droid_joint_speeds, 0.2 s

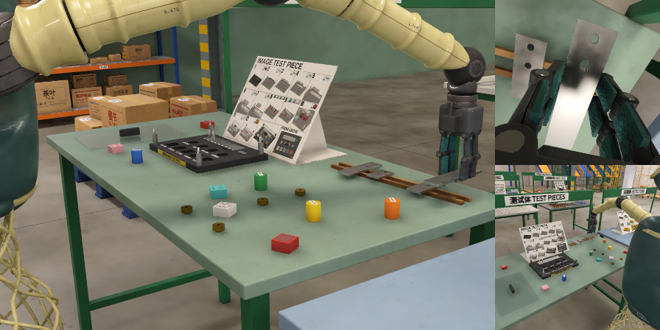R joints 110 25 -4 47 -5 -61 -20, 926 -622 70, 0 0 -100, -5 -100 0, 40. Torso joints 680. Base. Camera -268 -1333 466, 61 75 -27, 77 -64 -3

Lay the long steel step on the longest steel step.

[0.21, -0.08, -0.05, 0.43, -0.07, 0.19, 0.00, 1.00, 0.000, 0.000, 0.000, 0.00]
